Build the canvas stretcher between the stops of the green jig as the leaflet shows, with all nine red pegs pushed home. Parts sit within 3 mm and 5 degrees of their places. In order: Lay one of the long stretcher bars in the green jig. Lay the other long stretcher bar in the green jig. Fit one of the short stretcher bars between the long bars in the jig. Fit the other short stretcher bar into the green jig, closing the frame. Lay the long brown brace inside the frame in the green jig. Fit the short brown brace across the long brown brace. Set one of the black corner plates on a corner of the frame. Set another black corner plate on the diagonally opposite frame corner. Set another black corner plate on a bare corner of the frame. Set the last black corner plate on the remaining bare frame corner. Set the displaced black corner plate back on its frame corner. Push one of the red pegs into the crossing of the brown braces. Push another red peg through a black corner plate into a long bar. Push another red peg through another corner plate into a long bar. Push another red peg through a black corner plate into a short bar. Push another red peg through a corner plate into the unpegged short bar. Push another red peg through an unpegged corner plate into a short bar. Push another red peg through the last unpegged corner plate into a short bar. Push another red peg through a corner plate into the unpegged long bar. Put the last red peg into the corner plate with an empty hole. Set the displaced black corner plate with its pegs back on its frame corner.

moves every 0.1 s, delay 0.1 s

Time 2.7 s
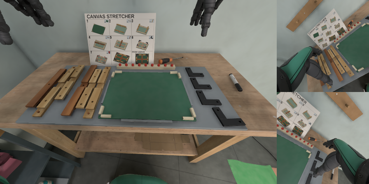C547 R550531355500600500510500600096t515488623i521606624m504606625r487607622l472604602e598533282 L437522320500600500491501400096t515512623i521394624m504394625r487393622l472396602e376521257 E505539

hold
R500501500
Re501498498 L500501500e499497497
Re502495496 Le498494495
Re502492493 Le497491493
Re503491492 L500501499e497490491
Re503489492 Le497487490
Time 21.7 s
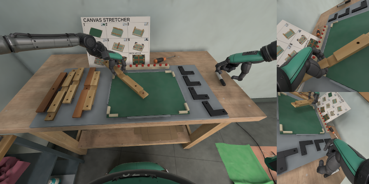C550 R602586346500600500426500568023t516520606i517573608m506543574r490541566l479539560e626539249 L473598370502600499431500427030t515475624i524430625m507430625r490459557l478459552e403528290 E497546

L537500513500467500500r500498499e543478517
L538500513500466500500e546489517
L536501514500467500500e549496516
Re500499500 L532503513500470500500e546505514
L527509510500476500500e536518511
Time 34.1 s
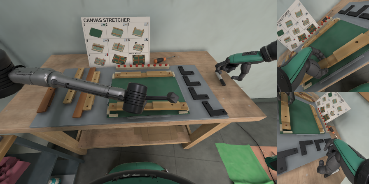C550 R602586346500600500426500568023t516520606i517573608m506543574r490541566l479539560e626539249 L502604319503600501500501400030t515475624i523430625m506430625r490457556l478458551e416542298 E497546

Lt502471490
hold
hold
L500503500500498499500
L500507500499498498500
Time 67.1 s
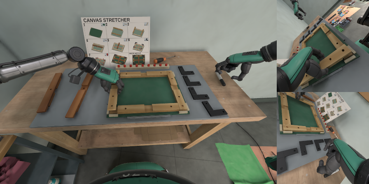C550 R602586346500600500426500568023t516520606i517573608m506543574r490541566l479539560e626539249 L468605339500600504400500495030t515477624i524431625m506432625r490457556l478458551e389547278 E497546

L500508500502500499500
L500508500502500499500
hold
hold
hold
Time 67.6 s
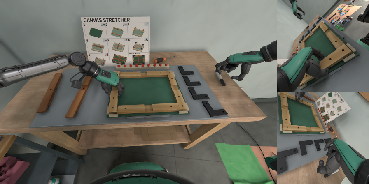C550 R602586346500600500426500568023t516520606i517573608m506543574r490541566l479539560e626539249 L468608339501600506400501495030t515477624i524431625m506432625r490457556l478458551e389548277 E497546

L500500500
L500500499
L500501498
L500501497
L501501497
L502501498
L503501499
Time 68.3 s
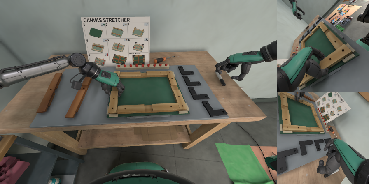C550 R602586346500600500426500568023t516520606i517573608m506543574r490541566l479539560e626539249 L468608339501600506400501495030t515477624i523432625m506432625r490457556l478458551e388548277 E497546

L503501500
L503501500
L501500501
L500500502
L500500503
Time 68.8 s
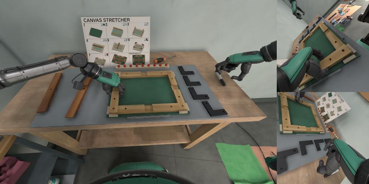C550 R602586346500600500426500568023t516520606i517573608m506543574r490541566l479539560e626539249 L469609339501600506400501495030t515477624i523432625m506432625r490457556l478458551e389548278 E497546

hold
L499500499
hold
hold
hold
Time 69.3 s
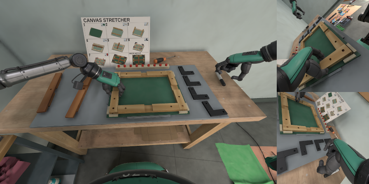C550 R602586346500600500426500568023t516520606i517573608m506543574r490541566l479539560e626539249 L469609339501600506400501495030t515477624i524432625m506432625r490457556l478458551e389549278 E497546

L500503500
L500505500
hold
L499501499
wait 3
Lt501485497i499507499m500507498
L500501500t500501500i500501500m500501500
Li500499500m500499500
Lt500501500i500498500m500498500
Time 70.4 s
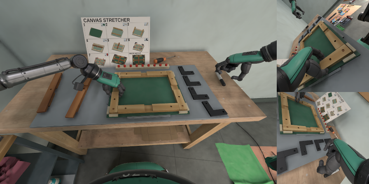C550 R602586346500600500426500568023t516520606i517573608m506543574r490541566l479539560e626539249 L469610339501600506400501495033t515479624i524431626m506431626r490457556l478458551e389549278 E497546

Lt500501500i500498500m500498500
Lt500502500i500497500m500497500
Lt500504500i500496500m500496500r500502504l501502502
Lr500501503l500501502
Lr500502507l501502506
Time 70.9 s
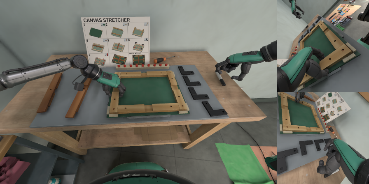C550 R602586346500600500426500568023t516520606i517573608m506543574r490541566l479539560e626539249 L469610339501600506400501495041t515482624i524426626m506426626r490458558l478460553e389549278 E497546

Lr500500504l500500504
L499492500m500500499r500500504l500501502
L499479500r500500502l500500502
L488470501t500499500r500500502
L470470503499501500500r500500502
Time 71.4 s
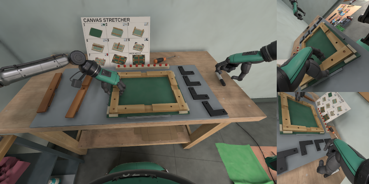C550 R602586346500600500426500568023t516520606i517573608m506543574r490541566l479539560e626539249 L467603339501600506400501495043t515483624i524425626m506426625r490459564l478460558e388547276 E497546

L453478506498502500500l501500501e487489485
L443490507497502501500t500499500r500501501l501500501
L439498507497502501500
R500500500 L439500507497503501500r500501501
L444503506
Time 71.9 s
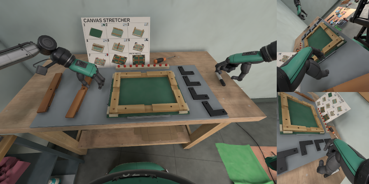C550 R602586346500600500426500568023t516520606i517573608m506543574r490541566l479539560e626539249 L438597342500600502400500499041t515482624i524425626m506426625r490459566l479460559e382544269 E497546

L453508505498502500500l500501501
L466514504e500501500
L482519503499501501500
L493517501
hold
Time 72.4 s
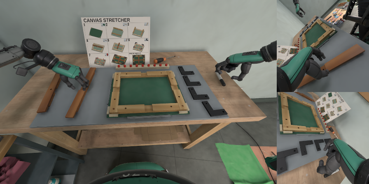C550 R602586346500600500426500568023t516520606i517573608m506543574r490541566l479539560e626539249 L423604344500600500400500502041t515482624i524425626m506426625r490460566l479461560e382545268 E497546

hold
L500499500
hold
hold
L500500500
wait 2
L500507499
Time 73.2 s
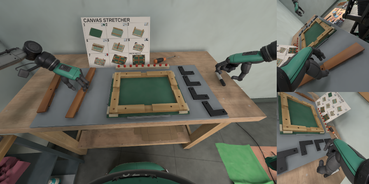C550 R602586346500600500426500568023t516520606i517573608m506543574r490541566l479539560e626539249 L422605344500600500400500501041t515482624i524425626m506426625r490460566l479461560e382546268 E497546

L499514499
L499517500
L500515500
L500509500
hold
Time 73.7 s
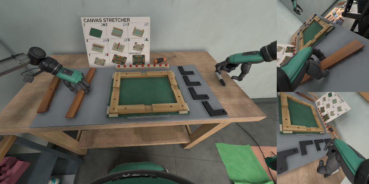C550 R602586346500600500426500568023t516520606i517573608m506543574r490541566l479539560e626539249 L422612344500600500400500501041t515482624i524425626m506426625r490460566l479461560e382548268 E497546

hold
hold
Lt500495500i500505500m500504500
hold
Lt500495500i500505500m500504500
Lt500499500i500506500m500504500
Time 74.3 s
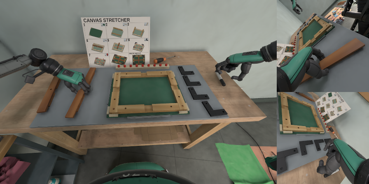C550 R602586346500600500426500568023t516520606i517573608m506543574r490541566l479539560e626539249 L422612344500600500400500501034t515478624i524429626m506429625r490460566l479461560e382548268 E497546

Li500502500m500500501
Lt501487497i499506498m500505498r500500498l500499499
Lt502474493i499510497m500509496r500500497l501500497
Lt503468489i498515495m499513494
L500497500t503470490m499513495r500500497l501499497
L500493500t503470490i498516495m499514495r500500497l501499497
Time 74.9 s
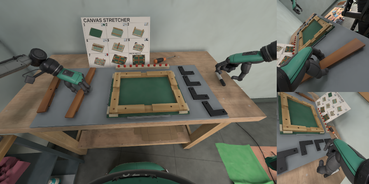C550 R602586346500600500426500568023t516520606i517573608m506543574r490541566l479539560e626539249 L422612344500600500400500501030t515476624i524431625m506430625r490460563l479461557e382548268 E497546

L502482500
L504467500500498500500r500500497l500500498
L518462501500491500500
L540471502499480500500t503469489r500499497l500500498e496487496
L557484503499472500500
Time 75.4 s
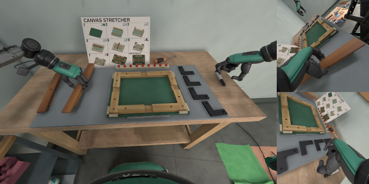C550 R602586346500600500426500568023t516520606i517573608m506543574r490541566l479539560e626539249 L425601344500600500400500496030t515476624i523431625m506431625r490460560l479460554e381545267 E497546

L564494503499469500500
L565499503500468500500r499499498l500499499
L564500503500469500500
L563499503500469500500e518492526
L563500503500469500500r500498499l500499499
